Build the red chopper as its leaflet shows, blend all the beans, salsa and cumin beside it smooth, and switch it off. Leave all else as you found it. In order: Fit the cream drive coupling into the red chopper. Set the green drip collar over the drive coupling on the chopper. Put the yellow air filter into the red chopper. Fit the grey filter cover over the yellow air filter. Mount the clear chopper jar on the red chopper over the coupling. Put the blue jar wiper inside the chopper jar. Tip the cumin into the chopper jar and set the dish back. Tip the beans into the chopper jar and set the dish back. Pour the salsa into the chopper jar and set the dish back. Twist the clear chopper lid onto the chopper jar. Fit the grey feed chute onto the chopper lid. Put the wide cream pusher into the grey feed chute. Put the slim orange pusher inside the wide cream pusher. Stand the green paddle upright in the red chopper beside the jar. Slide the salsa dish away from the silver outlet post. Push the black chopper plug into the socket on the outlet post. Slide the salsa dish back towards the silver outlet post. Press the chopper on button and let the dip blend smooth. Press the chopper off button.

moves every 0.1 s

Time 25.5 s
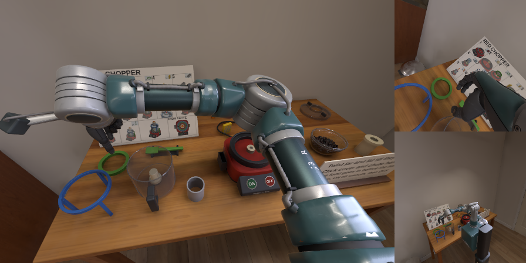C542 R435577327498600502447498585040t515519625i524574625m506574625r490540566l479539560e529544322

B501545501
B501539501
B501531501
B500524501
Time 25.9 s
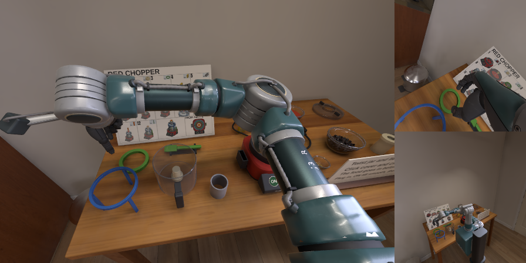C542 R438579325498600502449498586040t515519625i524574625m506574625r490540566l479539560e532545319

B500516501
hold
hold
hold
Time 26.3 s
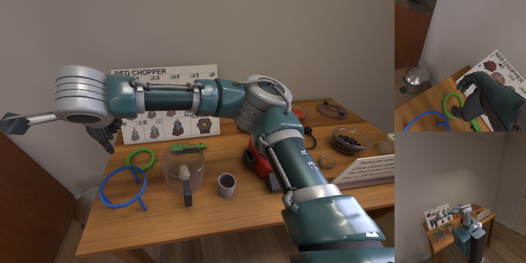C542 R441579326498600502448498585040t515519625i524574625m506574625r490540566l479539560e535545321

hold
hold
hold
R504505502500499500500t500504500i500497501m500496500
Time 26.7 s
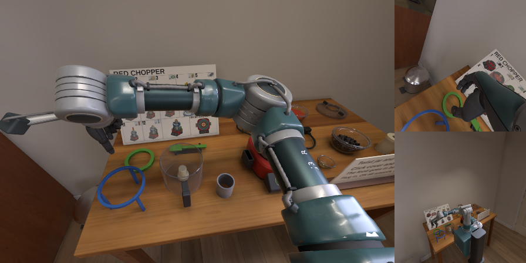C542 R440579326498600502448497585040t515519625i524574625m506574625r490540566l479539560e534545321

R511512506500497499500i500499500m500498499
R520522512499495499500t501510498i499496499m500495498r500500498l500500498
R526531515499494499500t500501500i500498500m500499500r499500500l500501500
R527538516499494499500t501507499i500495500m500496500r500500499l500500499
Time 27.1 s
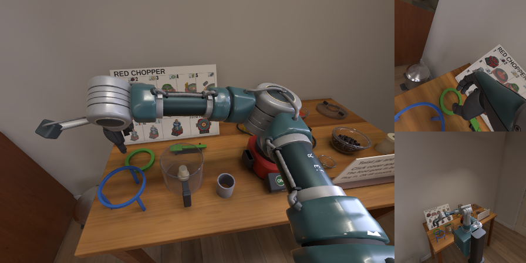C542 R448587330499600501443499582029t515526624i523571625m506570624r490540565l479539559e543551322

R523541513500495499500t500497501i500500501m500500501r500500501l500500501
R514542508500497499500
R505540502e511519499
R500530499e502515499
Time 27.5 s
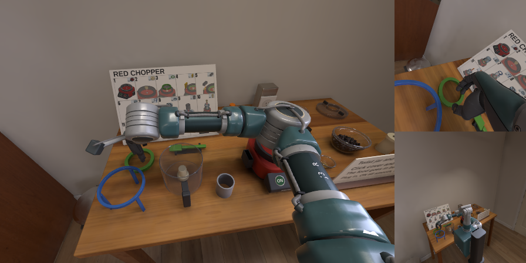C542 R454601334500600500439500579030t515524624i523570626m506570625r490540566l479539559e551561321

R499519499500500500500m500501500e501511499
R499508499e501506499
Re501501500
hold
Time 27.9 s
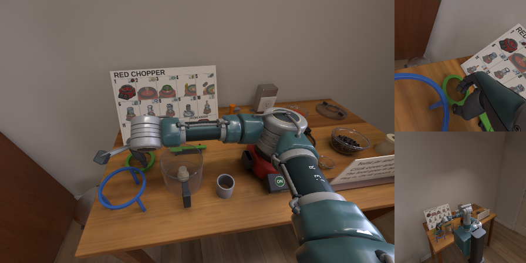C542 R450610333500600500439500579032t515524625i523571626m506570625r490540566l479539559e548565320

hold
hold
hold
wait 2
R500500500
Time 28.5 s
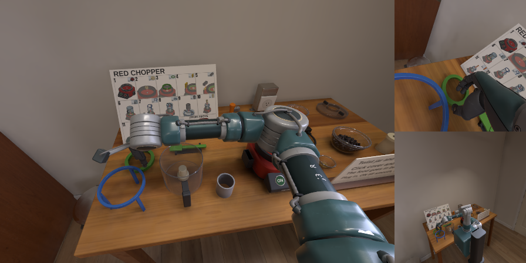C542 R454608334500600500439500579032t515524625i523571626m506571625r490540566l479539559e552563321

hold
hold
R500500499
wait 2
R500507498
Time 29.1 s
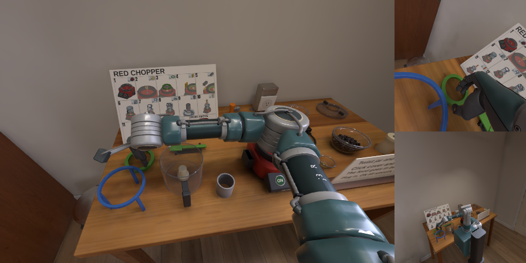C542 R455609334500600500439500579032t515524625i523571626m506571625r490540566l479539559e552563321

R501515497
R501520497
R500518497
R500514498
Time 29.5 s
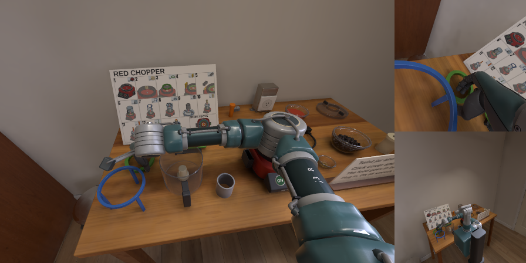C542 R455616334500600500439500579032t515524625i523571626m506571625r490540566l479539559e553567321

R500509499
R499504499
R499501499
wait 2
Rt500506500i500494500m500495500
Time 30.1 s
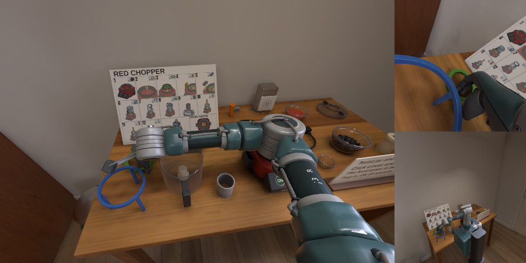C542 R455618334500600500439500579032t515524625i523571626m506571625r490540566l479539559e553569320

hold
Rt500506500i500493500m500495500
Rt500505500i500493500m500495500
Rt500504500i500494500m500495500
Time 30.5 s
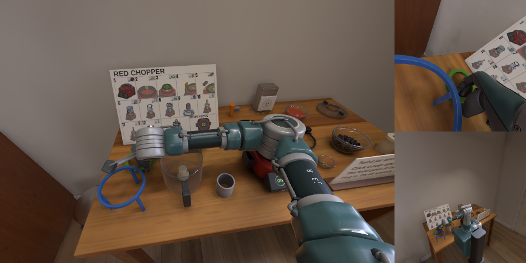C542 R455618334500600500439500579018t515530625i524563626m506565625r490540566l479539559e553569320

Rt500505499i500493499m500495500
Rt500505499i500493499m500495500
Rt500502500i500495500m500495500
Rt499500500i500499500m500499500
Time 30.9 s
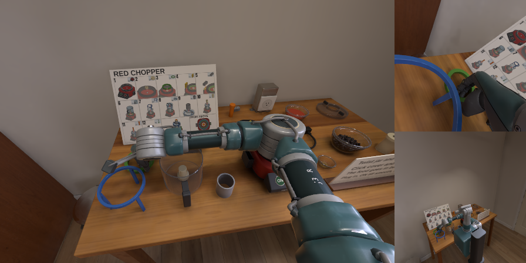C542 R455618334500600500439500579010t515533625i524557626m506559626r490540566l479539559e553569320

Rt501510497i499496498m500497498r500500499l500500499
Rt502520493i498492496m499493496r500500497l501500497
Rt503526489i497488495m499489494
Rr500500497
Rt503524490i498487495m499489495r500500497l501500498
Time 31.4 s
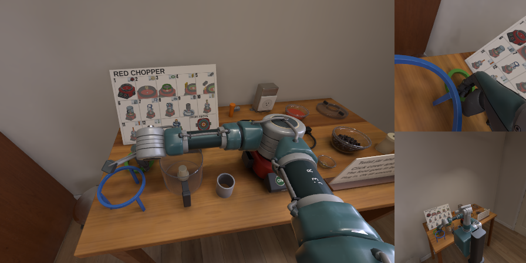C542 R455618334500600500439500579007t515535624i523557625m506559625r490540563l479539557e553569320

Rl501500498
Rr500500497l500500498
Rr500500497l500500498
R499499499
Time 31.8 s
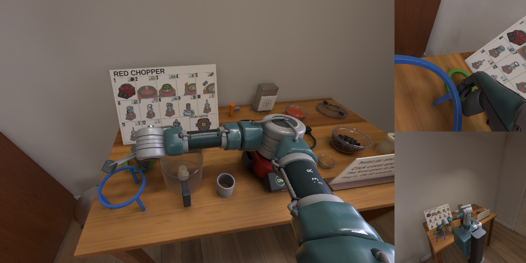C542 R455618334500600500439500579007t515535624i524556625m506559625r490540560l479539554e553569320

R499494499r500501497l500501498
R499487499
R499476499
R499466498e500479502
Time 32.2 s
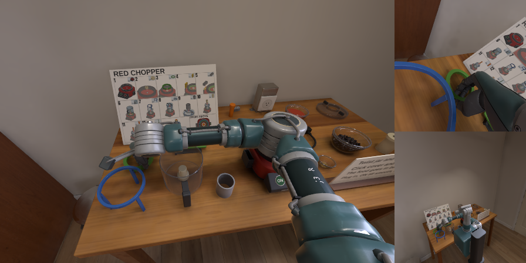C542 R455613334500600500439500579007t515535624i524556625m506559625r490541557l479540552e553566321

R499452498r499501499l500501499e499471502
R501444498
R509443499
R520449499r500502499l500501499
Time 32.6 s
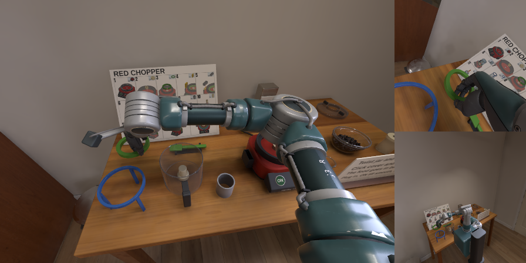C542 R456592334500600500439500579007t515535624i524556625m506559625r490542557l478541551e554555321

R532463499500499500500
R541478499500498500500e540492490
R551491500500497499500e553500485
R558496500500497499500e558503479
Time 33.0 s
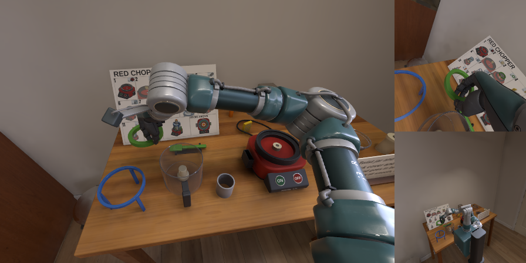C542 R473582334500600500437500578007t515535624i524556625m506559625r490543556l478542551e569550317

R563498499500497500500e564507471
R565499498500497500500
R565500499
R564500499500498499500
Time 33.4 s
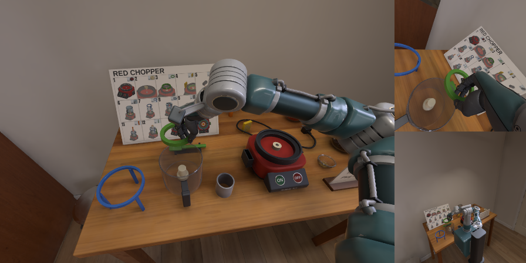C542 R499581333500600500434500575007t515535624i524556625m506559625r490543556l478542551e594553304

R564499499500497499500
R565499499500497499500e548505445
R565499499500497500500e542503442
R565500500500498500500e536502441
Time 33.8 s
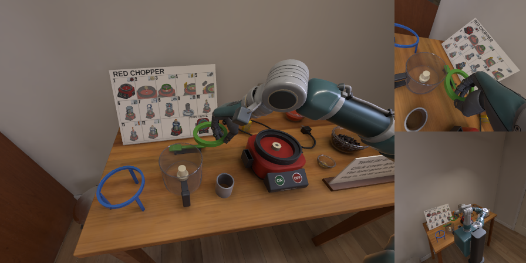C542 R523580334500600500431500572007t515535624i524556625m506559625r490543556l478542551e611555284

R565500500500498500500e529501442
R565499499500497499500
R564499499500497499500
R564500499500497499500
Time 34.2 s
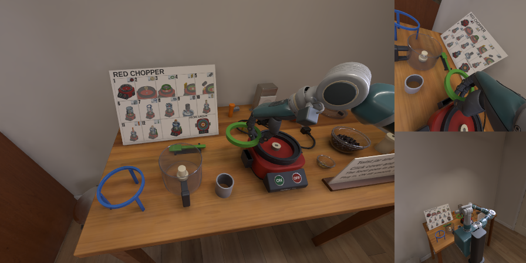C542 R551581332500600500428500569007t515535624i524556625m506559625r490543556l478542551e623556261

R560501500
R554502499500498500500
R546509499500498499500t504523491i497486494m500488494
R539516499500498499500
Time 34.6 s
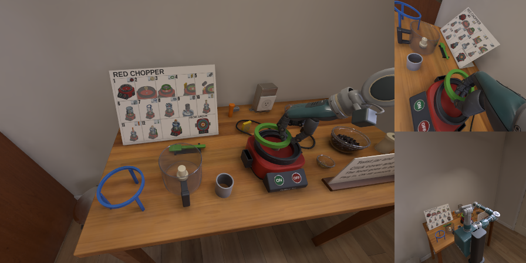C542 R574583332500600500426500567007t515535624i524556625m506559625r490543556l478542551e626555247

R523519499
R508516499
R499509499
hold
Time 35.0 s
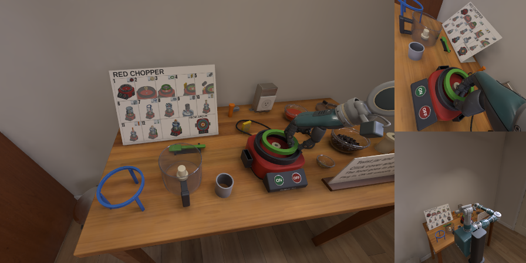C542 R580589332500600500425500566007t515535624i525556625m507559625r490543556l478542551e627555244

hold
R499499499
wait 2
R499502500501500502500
R500505501503500503500e501502494
R501508501503500503500e501503494
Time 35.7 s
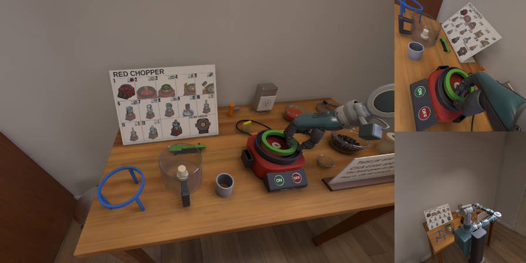C542 R580590333498600502425498567007t515535624i525556625m507559625r490543556l478542551e626554243

R500509500502500502500
R499509500
R498508499
R499505499
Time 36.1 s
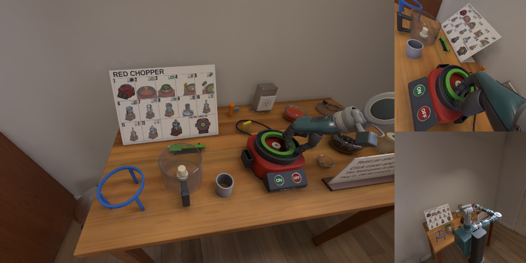C542 R581594333496600503425495566007t515535624i525556625m507559625r490543556l478542551e627555242

R499502498
hold
hold
R498502499t502512496i498493497m499494497
R497502500t501500500i500499500m500499500
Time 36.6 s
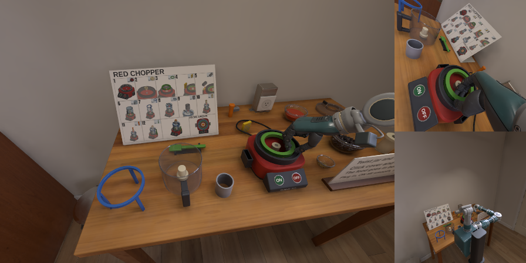C542 R580594334496600503426495567007t515535624i525556625m507559625r490543556l478542551e626555242

R497502501t500499500i500501500m500501500
R497502501t500499500i500502500m500502500
Rt500499500i500502500m500502500
Rt500498500i500503500m500503500
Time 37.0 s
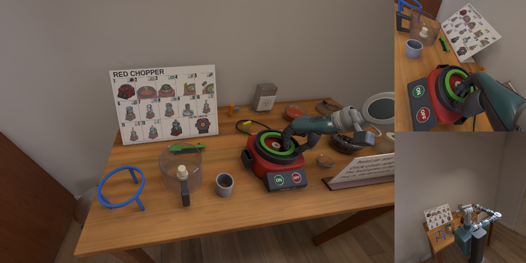C542 R579594334496600503426495567013t515532624i525559625m507561625r490543556l478542551e626555243

Rt500495500i500507500m500504500r500498504l500499503
Rt500495500r500499503
Rt500495501i499504500m499502500r500498507l501498506
Rt500495501r500500504l500499504
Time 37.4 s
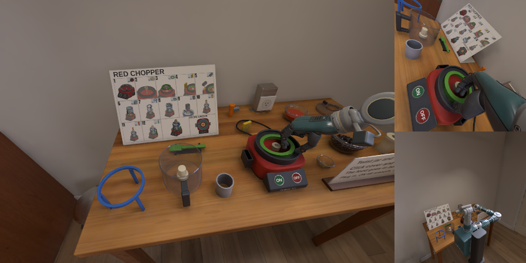C542 R579594334496600503426495567020t515530623i524565625m507565625r490542560l478541554e626555243

Rt500495501r500500504l500500503
Rt500495501r500500502l500500502
R500502498t500495501r500500502
R500501497
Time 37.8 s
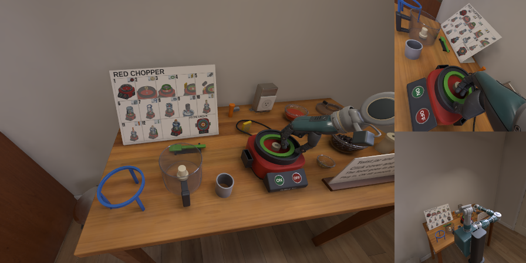C542 R579594334496600503426495567020t515529624i524565625m506565625r490541564l478540558e626555243

R501500497t500495501r500500502l501500501
R502499496t500494502r500499501
R502497496r500499501
R501495496t500492502l500499501
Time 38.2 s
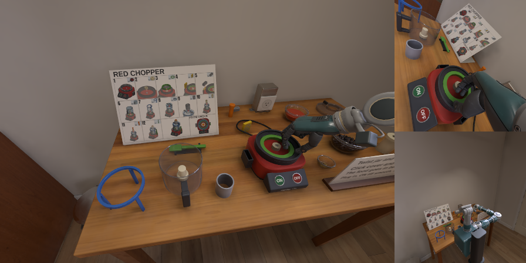C542 R578593335496600503426495567018t515532624i524565625m506565625r490541566l479540559e624554243

hold
Rt500491501
Rt500491501
hold
Rt500491501
Rt500491501
Rt500490501
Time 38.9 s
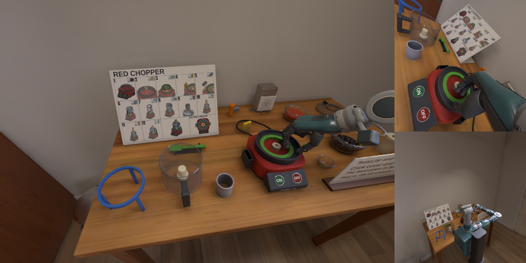C542 R580592333496600503425495566020t515529624i524565625m506565625r490540566l478539559e626555241

R501495498
R501486498
R500479498
R498478499t500502500
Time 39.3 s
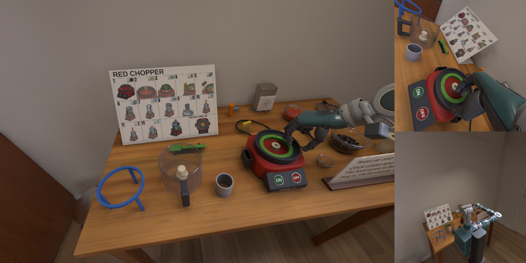C542 R581588333496600503425495566029t515521625i524565625m506565625r490540566l478539559e627555242

R498483499t500507500
Rt500508499
R499497499
hold
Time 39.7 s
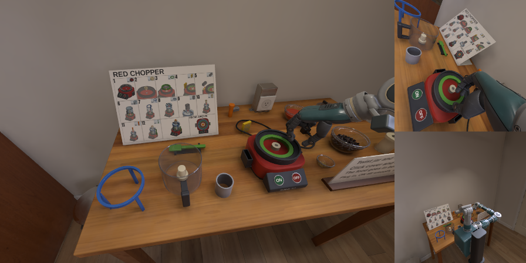C542 R581584333496600503425495566021t515528624i524565625m506565625r490540566l478539559e627555243

hold
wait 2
Rt500496501i500506501m500496498
Rt499484503i498519503m499485486
Rt499470501i497532501m499478466
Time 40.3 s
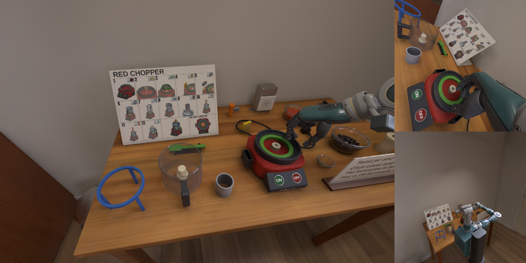C542 R581584333496600503425495566031t515519626i523577628m505554617r490540566l478539559e627555243

Rt500465498i494533497m500483460
Rt501474496i494522495m501494468
Ri495510497m501499484
hold
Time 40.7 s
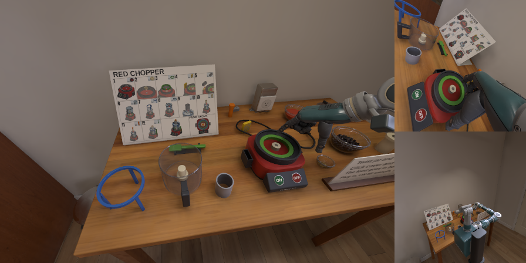C542 R581584333496600503425495566069t515490623i517605624m506543579r490540566l478539559e627555243

Rm500501496
Ri499500500
R499499500500499500500t500508502i500498501
R496499505502496500500t500514502i500492502m500500499
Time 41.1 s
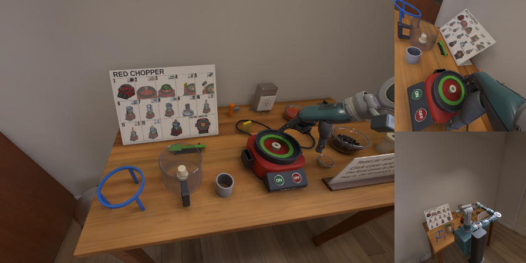C542 R580584333496600503425495566070t515489623i515605624m506544575r490540566l478539559e626555244

R492500513504490499500t500516501i500489501
R487501527507481498500t500512500i500488501
R482501539510474497500t499509500i499489500
R479501547512469497500i499489500
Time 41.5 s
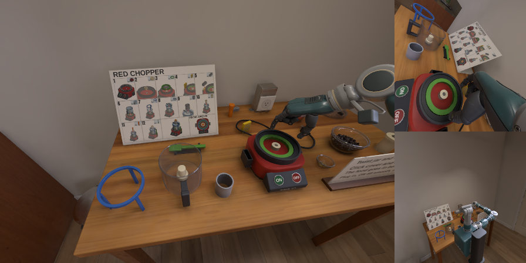C542 R575585346496599513409491541044t515507625i515589626m506543574r490540566l478539559e625556256

R478501548513467496500t500506500i500497500
R479502546513466496500t501513499i501491500m500500498r500500498l501500498
R480504543513466496500t500501500i500498500m501500500r500500501l501500500e473503556
R480511544513467497500t500506499i500489499m500500499r500500499l500500499
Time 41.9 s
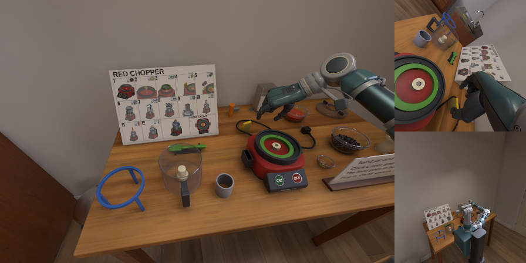C542 R567586365491596527401492493032t515515625i515581626m507543574r490540565l479539559e616559279

R480517545512470497500t500494500i500502500m500500501r500500501l500500501
R482527540510474497500i500503500
R486531532509479497500
R491527521507486498500
